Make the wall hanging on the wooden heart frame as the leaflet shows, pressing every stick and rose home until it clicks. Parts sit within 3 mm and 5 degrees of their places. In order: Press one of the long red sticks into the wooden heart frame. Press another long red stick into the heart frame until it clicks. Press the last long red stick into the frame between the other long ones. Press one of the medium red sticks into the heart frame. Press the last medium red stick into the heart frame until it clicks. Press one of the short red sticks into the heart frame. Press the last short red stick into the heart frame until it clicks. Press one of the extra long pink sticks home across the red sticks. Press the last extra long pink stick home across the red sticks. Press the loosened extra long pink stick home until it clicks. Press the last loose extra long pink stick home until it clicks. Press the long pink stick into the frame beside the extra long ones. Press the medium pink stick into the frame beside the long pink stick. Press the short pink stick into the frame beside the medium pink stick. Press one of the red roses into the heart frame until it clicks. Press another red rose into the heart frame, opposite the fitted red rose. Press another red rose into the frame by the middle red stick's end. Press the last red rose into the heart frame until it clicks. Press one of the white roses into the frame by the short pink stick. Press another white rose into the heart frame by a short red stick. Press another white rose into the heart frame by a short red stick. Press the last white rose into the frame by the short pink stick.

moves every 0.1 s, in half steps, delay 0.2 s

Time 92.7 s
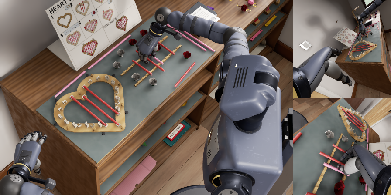C557 R529901562509599509429513431005t515532624i515561625m506544574r490541566l478539560e608839541 L436847417508591540491540409096t515512623i521394624m504394625r487393622l472396602e498824346

Rt500504500i500495500
hold
Rt500504500i501494500
Rt501500500i500498499
Rt501509497i502489496m500500499r500500499l501500499
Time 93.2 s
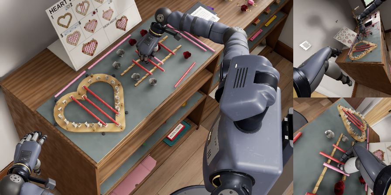C557 R529901562509599509429513431000t515535624i516557626m506544574r490541566l478539560e608839541 L436847417508591540491540409096t515512623i521394624m504394625r487393622l472396602e498824346

Rt502518493i503481492m500500497r500500497l501500497
Rt503525489i505477489
R500498500m500500497r500500497
R498484498t503524490i505477489m500500497r500500497l501501497
R493470495m500500497
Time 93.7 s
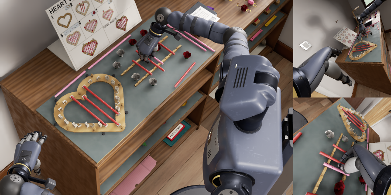C557 R529901562509599509429513431000t515537623i516555625m506544571r490540563l479539557e608839541 L436847417508591540491540409096t515512623i521394624m504394625r487393622l472396602e498824346

R477464478498500502500m500500497r500500497
R456466459m500500497r500501497l500500498
R436478443495502503500
R422490433495502505500m500500497r500501497l500500498
R417498426495500505500
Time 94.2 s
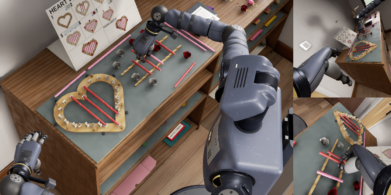C557 R521893554508599507429511431000t515537624i516555625m507544567r490541558l479540553e604838542 L436847417508591540491540409096t515512623i521394624m504394625r487393622l472396602e498824346

R417500424495500505500
R417500424495500507500m500501498r499501499l500501499
R417500426495502507500
R419500426495502507500
R422500429495500505500
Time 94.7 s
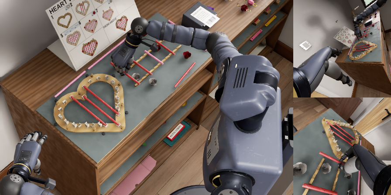C557 R498893534503600503428505431000t515537624i516555625m507545563r490542556l478541551e588846538 L436847417508591540491540409096t515512623i521394624m504394625r487393622l472396602e498824346

R429504436495500503500
R440508446497500504500
R467516468
R489520490
R502516500
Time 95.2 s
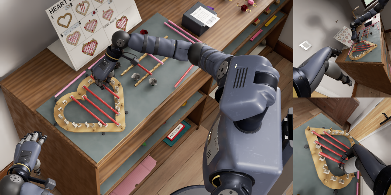C557 R481895519501600500428500431000t515537624i516555625m507545563r490542556l478541551e574853530 L436847417508591540491540409096t515512623i521394624m504394625r487393622l472396602e498824346

hold
hold
hold
R498508500500502500500
R498516500
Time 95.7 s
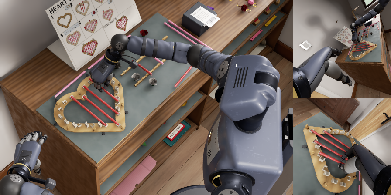C557 R481897519500600500428500431000t515537624i516555625m507545563r490542556l478541551e574853530 L436847417508591540491540409096t515512623i521394624m504394625r487393622l472396602e498824346

R500518500498502500500
R500516500
R500512498
R500508498
hold
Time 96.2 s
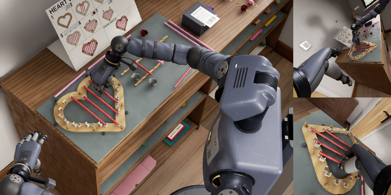C557 R481901519500600499427499432000t515537624i516555625m507545563r490542556l478541551e574854529 L436847417508591540491540409096t515512623i521394624m504394625r487393622l472396602e498824346

R500506498500500498500
hold
hold
R500500500500500500500
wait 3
R500500500
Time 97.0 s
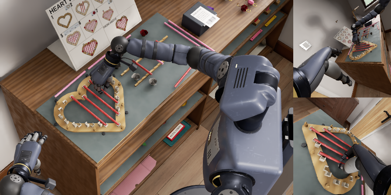C557 R481901519500600499427500432000t515537624i516555625m507545563r490542556l478542551e574855529 L436847417508591540491540409096t515512623i521394624m504394625r487393622l472396602e498824346

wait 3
Rt503517494i503484493l500501500
R500504500t501505498i501495498l500501500
R500506498t500499500i500501500l500499500
Rt500498500i500502500l500499500
Rt500497500i500503500
R500502500i499503500
Rt500498500
Rt500499500i499503500m500500502r500499502l501500502
Rm500498504r500500504l501500503
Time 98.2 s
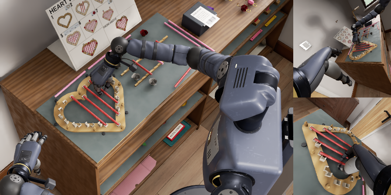C557 R481902519500600499427500432003t515533624i516558625m507545563r490542556l478541551e574855529 L436847417508591540491540409096t515512623i521394624m504394625r487393622l472396602e498824346

Rm500499507r500499503l501499503
R500498500i500501500m500500505r500499506l501499505
Rm500500504
R500494500500498500500r500499505l500499504
R502482502500490500500m499500502r500500502l500500502
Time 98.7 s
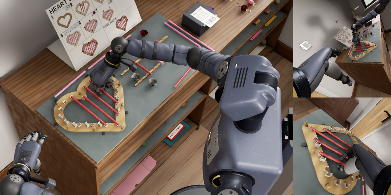C557 R481902519500600499427500432005t515533624i516561625m507544570r490541563l479539557e574855529 L436847417508591540491540409096t515512623i521394624m504394625r487393622l472396602e498824346

R504474503502484500500m499500502r500500502
R502482502502488500500m500500502
Rm500500502
Rm500500502
hold
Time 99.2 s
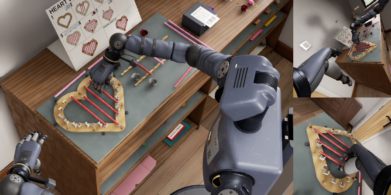C557 R481898519500600500433500426005t515532624i516562625m506544573r490540566l478539559e573853530 L436847417508591540491540409096t515512623i521394624m504394625r487393622l472396602e498824346

Rt500503500i500496500
hold
Ri500496500
Rt500503500i500496500
Ri500496500
Rt500503501i500495500
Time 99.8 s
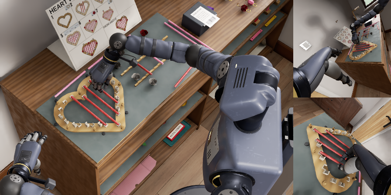C557 R481898519500600500433500426000t515535624i516558625m506544574r490540566l478539559e572853530 L436847417508591540491540409096t515512623i521394624m504394625r487393622l472396602e498824346

Rt500503501i500495500
Rt500503501
Rt500505500i500497500
R500506500t501508497i502492497m500500499
R500514500t502521491i504479491m500500497r500500498l501500498
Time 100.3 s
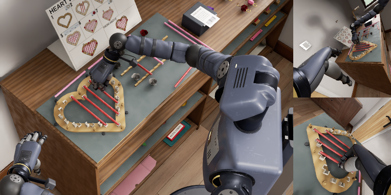C557 R481898519500600500433500426000t515539625i516552626m506544574r490540566l478539559e572853530 L436847417508591540491540409096t515512623i521394624m504394625r487393622l472396602e498824346

R500516498t501508497i501493498r500500497
R502516498t500503499i499501500m500500497l501500497
R504520501500498500500t501511497i501492497r500501498
R502522502t502511497i502492497l500500499
R502524502t502512497i502490497
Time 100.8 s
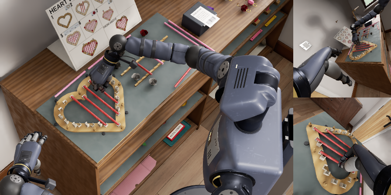C557 R481900519499600500433500426000t514540624i517551625m506544571r490540563l479539556e572854529 L436846417508591540491540409096t515512623i521394624m504394625r487393622l472396602e498824346

R502526502t502513496i502490496
Rt502514495i501488495
Rt501503499i499501500r500500501l500500501
Rm500500502r500499502l500500502
hold
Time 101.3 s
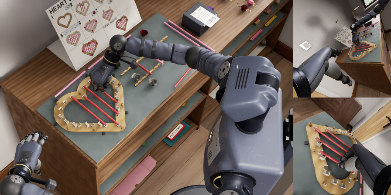C557 R481900519499600500433499426000t514539625i517548625m506544570r490541562l479539556e572854529 L437846416508591540491541409096t515512623i521394624m504394625r487393622l472396602e498824346

R504522503t502517494i503485494
R504508503t502510497i502492497m500500501r500500501
R504494503t501499499i499504500m500500502r500500501l500500501
R502484502t501491500i498512500r500500502
R502472500i498512500l500500501
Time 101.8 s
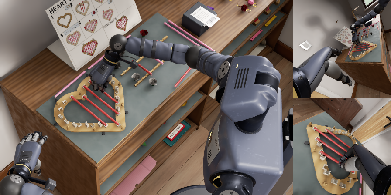C557 R481900519499600500433500426000t514540625i517550625m506544572r490540565l478539558e572854529 L436847417508591540491540409096t515512623i521394624m504394625r487393622l472396602e498824346

R502460498l501500501
R500456500
R500464500i500501500
R500478500
R500490500
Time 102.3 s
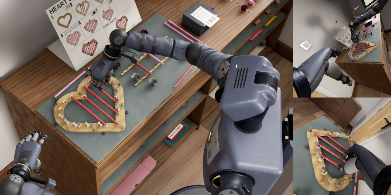C557 R481890519500600500433500426007t515531625i515562625m506544574r490540566l479539559e572851531 L436846417508591540491540409096t515512623i521394624m504394625r487393622l472396602e498824346

R500496500
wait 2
Rt500499500
Rt500494501i499508502
Rt500481502i499522502
Rt500467501i499535500
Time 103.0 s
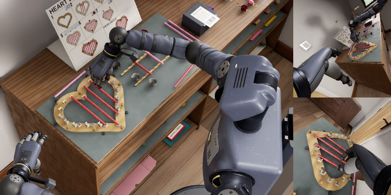C557 R481889519500600500433500426009t515530625i515564626m506544574r490540566l479539560e572850532 L436847417508591540491540409096t515512623i521394624m504394625r487393622l472396602e498824346

Rt500464498i500534497
Rt501474496i501522496
hold
hold
hold
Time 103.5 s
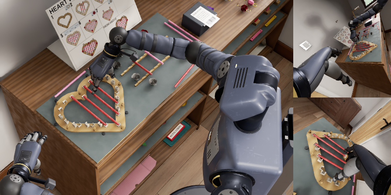C557 R481889519500600500433500426068t515491624i515603625m506544574r490540566l479539560e572850532 L436847417508591540491540409096t515512623i521394624m504394625r487393622l472396602e498824346

Rt500499500
hold
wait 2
R514500504500508500500t500507501i500494500
R531502509500516500500t500513501i500489500
R552504514500526500500t500514501
